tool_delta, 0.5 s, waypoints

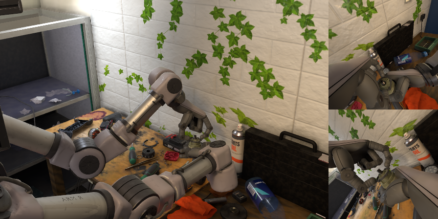R 35 609 982, -84 15 52, 54 15 83, 3, tips 28 65 99, 26 105 125, 5 60 123, -11 54 122, -40 102 103. L 79 569 970, -2 96 -28, -88 -15 -46, 20, tips 15 -22 108, 23 -70 110, 5 -45 63, -12 -43 55, -28 -40 51. Base. Camera 1462, -1 43 90, 100 3 0

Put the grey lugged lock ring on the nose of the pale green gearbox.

R501500499500500500497t500519474i500500500m500493497r500500500l500499501 L502500500501501490485t501495499i499506498m500500500r500501501l500500500 B500500500
